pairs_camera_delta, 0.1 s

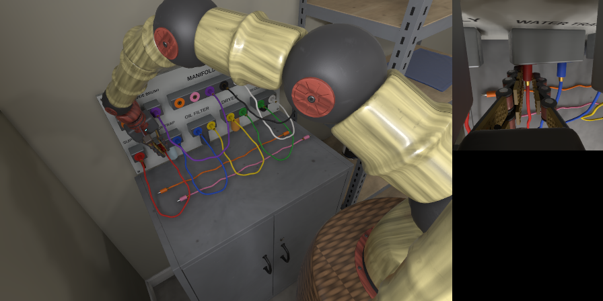R -233 -6 973, 26 48 84, 79 -60 10, 13. Base. Camera 781, -11 -72 -68

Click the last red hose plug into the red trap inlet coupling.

position x=-9 y=-12 z=+5 rotation rx=+1.8 ry=-1.7 rz=+0.7 grip=-13 | base forward=+0 left=+0 turn_left=+0.0
